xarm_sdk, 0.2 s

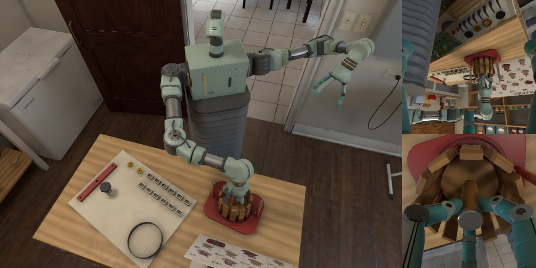R 578 -24 159, 0 0 -100, -99 -16 0, 24, tips 0 -18 146, 18 11 146, -17 10 146. L 257 467 362, 22 -54 -82, 65 71 -29, 142, tips 0 82 147, 71 -41 147, -71 -41 147. Base. Camera 1009 -220 1279, -58 7 -81, 18 98 -4
right.set_servo_cartesian([577.6, -24.4, 159.3, 180.0, 0.0, -81.0])
right.set_gripper_position(142)
right.move_thumb(0.0, -18.0, 146.0)
right.move_index(18.2, 10.9, 145.9)
right.move_middle(-17.3, 10.5, 146.1)
left.set_servo_cartesian([256.5, 467.4, 362.4, -160.4, 30.0, 147.6])
left.set_gripper_position(850)
left.move_thumb(0.0, 82.0, 146.6)
left.move_index(71.1, -41.0, 146.5)
left.move_middle(-71.1, -41.0, 146.5)
base.move(0.0, 0.0, 0.0)

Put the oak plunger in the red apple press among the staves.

right.set_servo_cartesian([577.9, -24.6, 158.8, 179.9, 0.0, -81.0])
right.set_gripper_position(156)
right.move_thumb(0.0, -20.6, 146.1)
right.move_index(19.8, 11.9, 146.0)
right.move_middle(-18.9, 11.5, 146.1)
left.set_servo_cartesian([256.9, 467.4, 362.4, -160.5, 30.0, 147.6])
base.move(0.0, 0.1, 0.0)
